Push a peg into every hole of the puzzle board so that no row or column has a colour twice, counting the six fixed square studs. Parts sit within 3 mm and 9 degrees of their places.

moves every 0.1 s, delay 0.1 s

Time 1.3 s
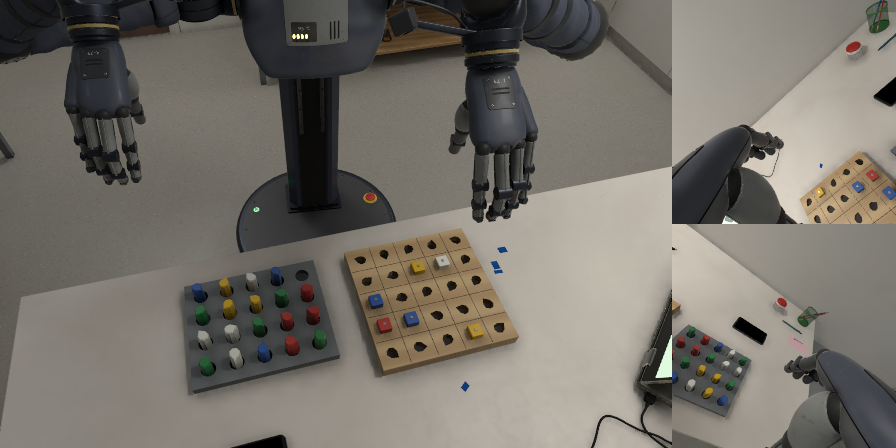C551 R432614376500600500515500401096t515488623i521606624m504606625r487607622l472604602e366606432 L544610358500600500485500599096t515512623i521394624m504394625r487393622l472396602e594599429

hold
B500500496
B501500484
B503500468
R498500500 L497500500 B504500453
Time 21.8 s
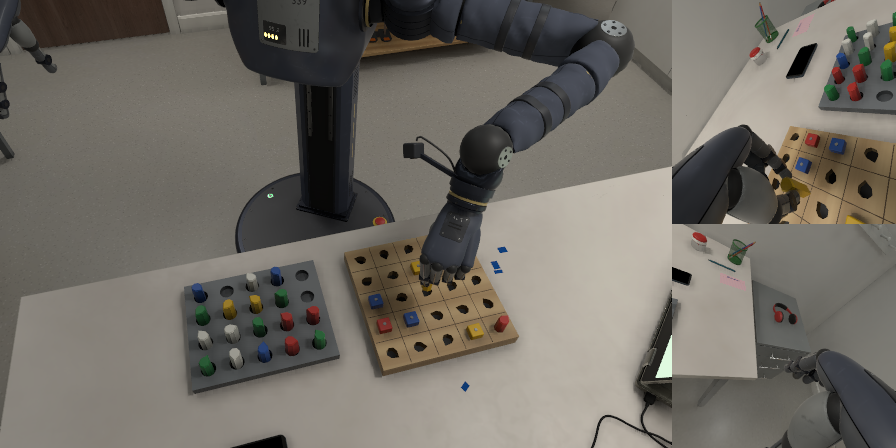C551 R382614407500600500471500404096t515488623i521606624m504606625r487607622l472604602e346606486 L546667358500600500540500592005t515468624i516441626m507455563r490458556l478458551e613608438

L550504497500491500500
L543510498500491500500
L533516499500492500500
L519518499500494500500
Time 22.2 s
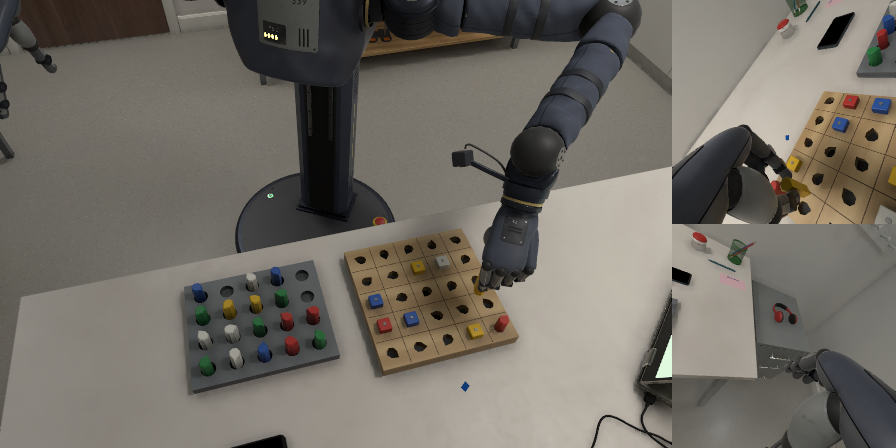C551 R382614407500600500471500404096t515488623i521606624m504606625r487607622l472604602e346606486 L566670357500600500528500596005t515468624i516441626m507455563r490458556l478458551e616603446

L507517499500496500500
L501510499
L499504500500499499500
hold
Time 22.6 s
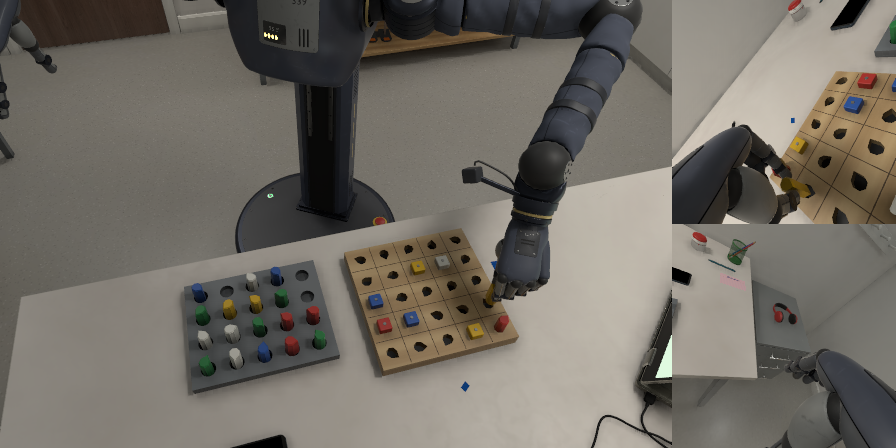C551 R382614407500600500471500404096t515488623i521606624m504606625r487607622l472604602e346606486 L570676356500600500523500597005t515468624i516441626m507455563r490458556l478458551e616604445

hold
L499501501500499500500
L499503501499498501500
L499504500
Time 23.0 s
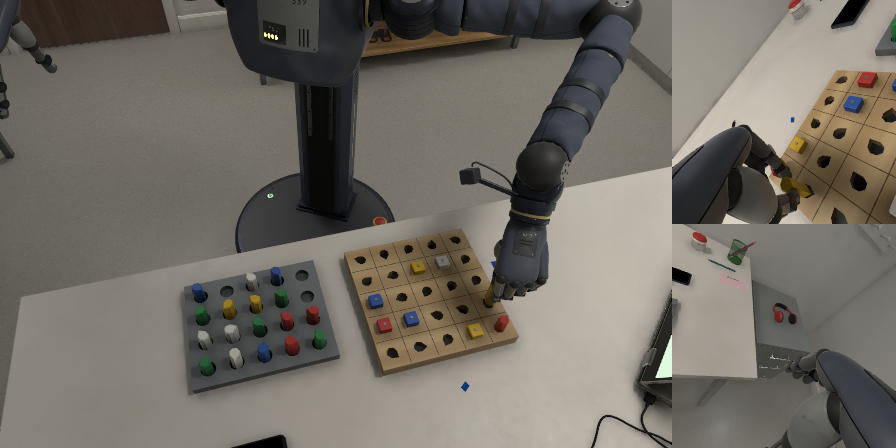C551 R382614407500600500471500404096t515488623i521606624m504606625r487607622l472604602e346606486 L569677357500600500521500598005t515468624i516441626m507455563r490458556l478458551e616604445

L500503500
L500504500
L500504500
L500503500
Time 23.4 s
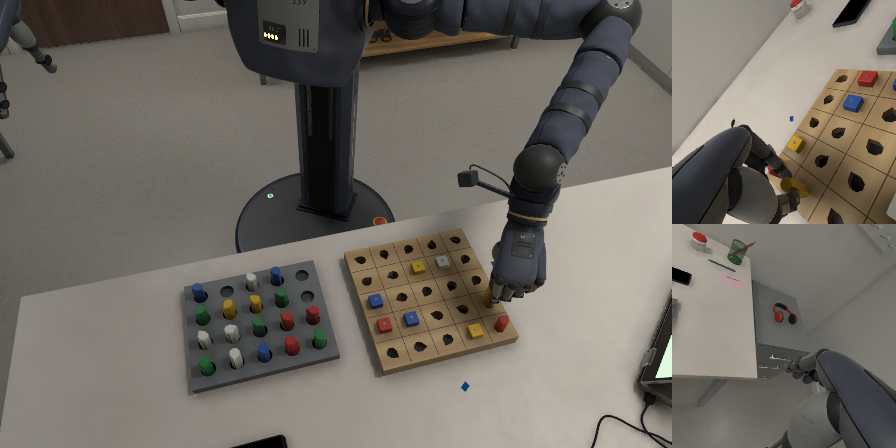C551 R382614407500600500471500404096t515488623i521606624m504606625r487607622l472604602e346606486 L569678357499600499521501598005t515468624i516441626m507455563r490458556l478458551e615604445

hold
hold
hold
L500502500
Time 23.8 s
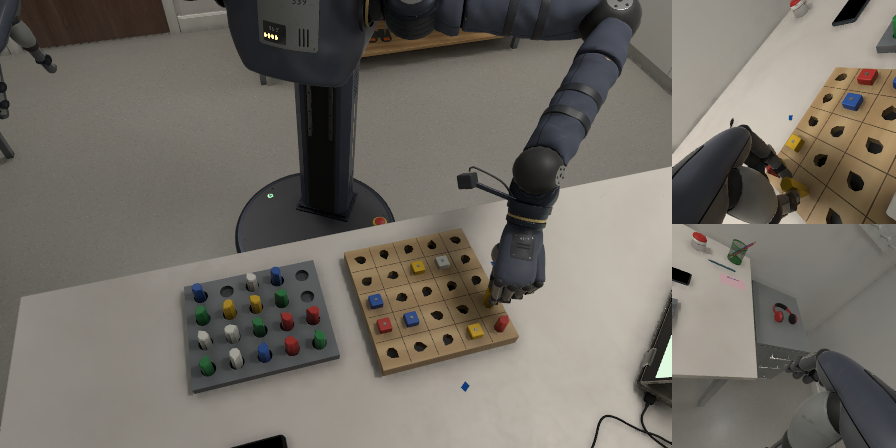C551 R382614407500600500471500404096t515488623i521606624m504606625r487607622l472604602e346606486 L569679357499600499521501598005t515468624i516441626m507455563r490458556l478458551e615604445

L500505500
L500506500
L500505500
hold
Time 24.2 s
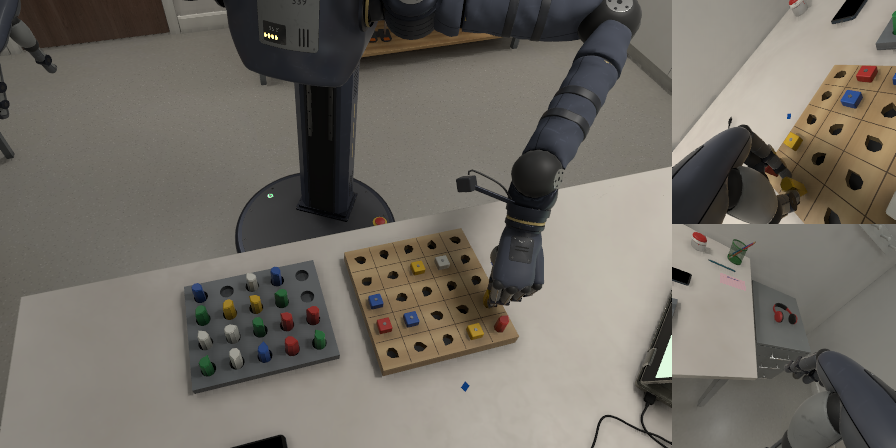C551 R382614407500600500471500404096t515488623i521606624m504606625r487607622l472604602e346606486 L569681357499600499521501598005t515468624i516441626m507455563r490458556l478458551e615605444

hold
hold
Lt500493498i501508498
L500499500t499500500i500501500
L500498500t500502500i500499500
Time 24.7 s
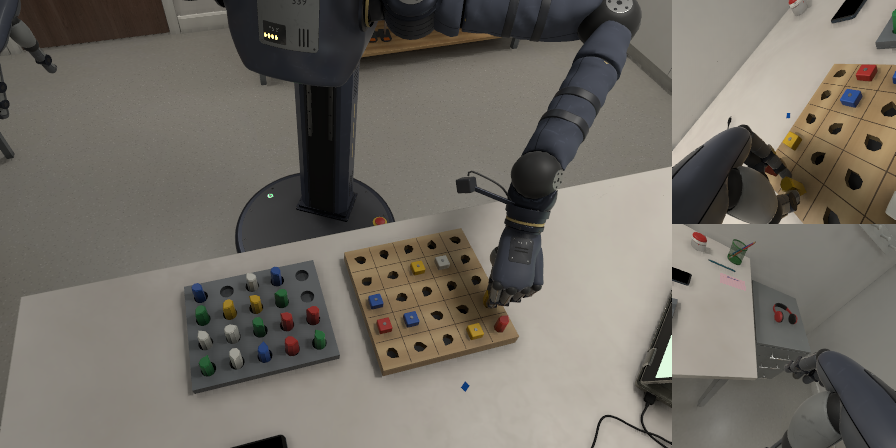C551 R382614407500600500471500404096t515488623i521606624m504606625r487607622l472604602e346606486 L569681357499600499521501598005t515468624i516441626m507455563r490458556l478458551e615605444

L500496500t501503500i500498500
L498487501500502499500t501503500i500496500
L493478501501506499500t500507500i499490499m500500502r500501502l500501501
L479478501501511499500m500499504r500503503l501502505
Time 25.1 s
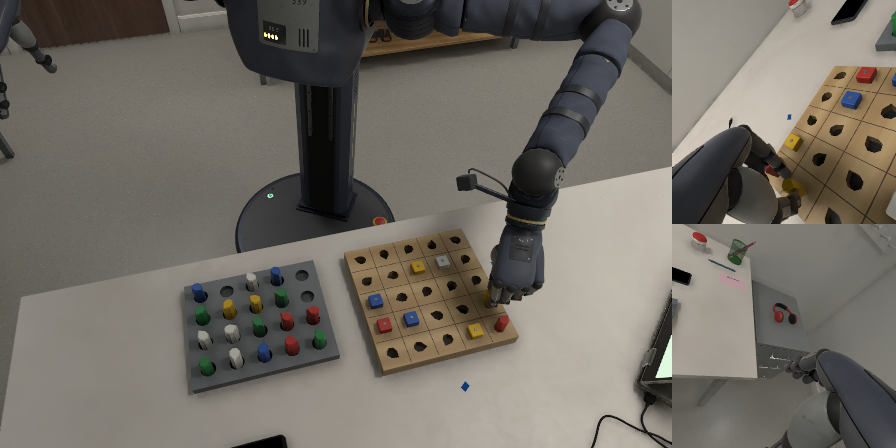C551 R382614407500600500471500404096t515488623i521606624m504606625r487607622l472604602e346606486 L569677357500600499523500597011t515472624i516437626m507455563r490458556l478458551e615604445

L464484503500515500500t500504500m500501504r500501506l500501503
L453492504500517500500m499502508r500500504l501502503
L448498504500517500500m499502507r500501503l501502503
L446500505500517500500m500501504r500500502
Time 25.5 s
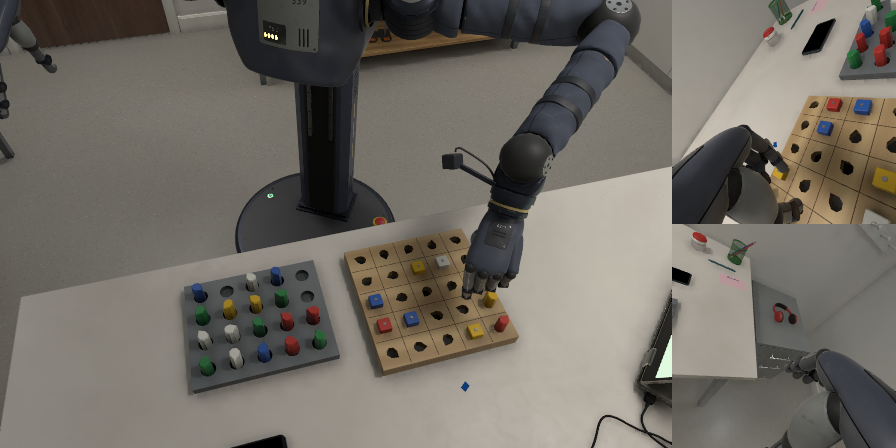C551 R382614407500600500471500404096t515488623i521606624m504606625r487607622l472604602e346606486 L555672358501600500541500591019t515477624i515430625m507456569r490460561l478460555e614606441

L446500505500517500500m500500502r500500502l500500502
L445500505500517500500m500499502r500500502e484515467
L445500504501517501500r500500502l500500501e481514466
L446499504500517501500l500500502
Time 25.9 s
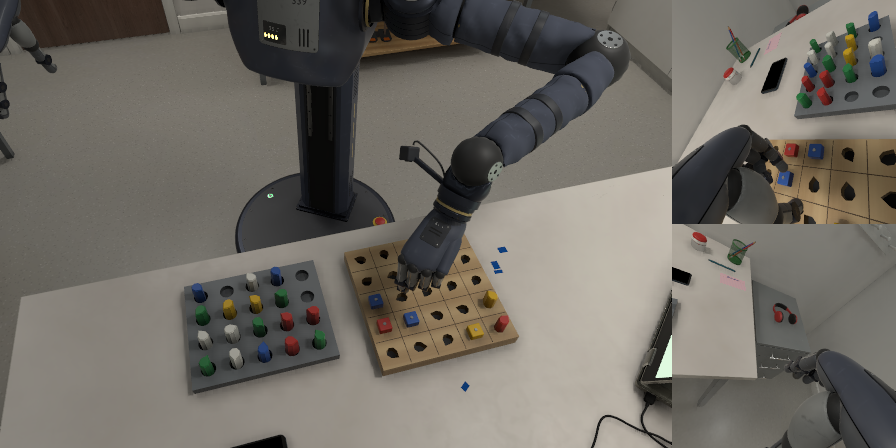C551 R382614407500600500471500404096t515488623i521606624m504606625r487607622l472604602e346606486 L528672360501600500566500575019t515477624i515429625m506457574r490460564l479461558e607616424

L446501505500517500500
L446500505500517500500
L446500505500517500500r500500501
L446500505500517500500
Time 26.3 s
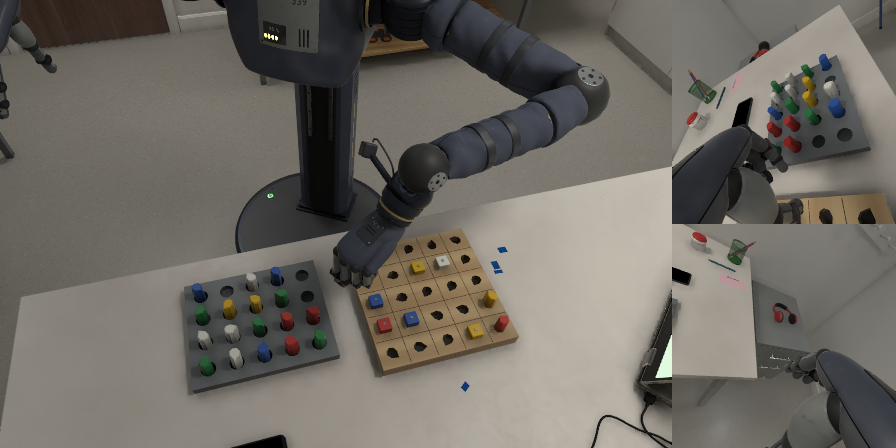C551 R382614407500600500471500404096t515488623i521606624m504606625r487607622l472604602e346606486 L505672362501600500583499556019t515477624i515429625m506456574r490460566l478461560e594623409

L446500505500517501500
L446501505500517501500
L447502505500517500500e457507474
L451504505500517500500e458505478
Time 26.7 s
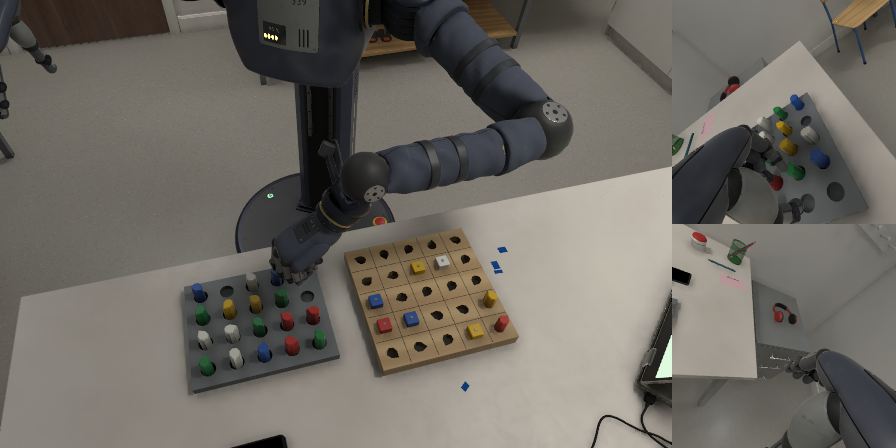C551 R382614407500600500471500404096t515488623i521606624m504606625r487607622l472604602e346606486 L484672364500600500594500535019t515477624i515429625m506456574r490460566l478461560e581627399

L458507504500516501500
L472513502500512501500
L486514501499508501500
L495509501
